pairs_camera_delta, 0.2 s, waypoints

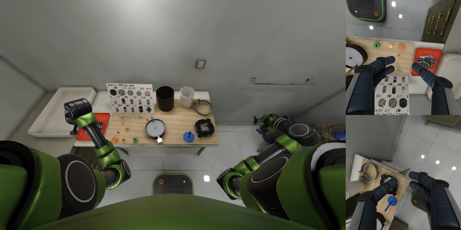R 498 64 674, 15 23 96, 45 85 -27, 24, tips 0 -21 145, 12 20 146, -12 20 146. L -493 78 689, -6 49 87, -100 -3 -5, 36, tips 0 27 146, 12 -26 147, -12 -26 146. Base. Head 0 58. Camera 1822, 0 -53 -85

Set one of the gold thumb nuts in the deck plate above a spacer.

R: position x=+0 y=+0 z=+0 grip=+1 thumb thumb_x=+0 thumb_y=+0 thumb_z=+0 index index_x=+0 index_y=+0 index_z=+0 middle middle_x=+0 middle_y=+0 middle_z=+0 | L: position x=+13 y=+22 z=+40 rotation rx=+5.3 ry=-17.4 rz=-22.9 grip=+3 thumb thumb_x=+0 thumb_y=+1 thumb_z=+0 index index_x=+0 index_y=-1 index_z=+0 middle middle_x=+0 middle_y=-1 middle_z=+0 | base forward=+0 left=-1 turn_left=+0.0
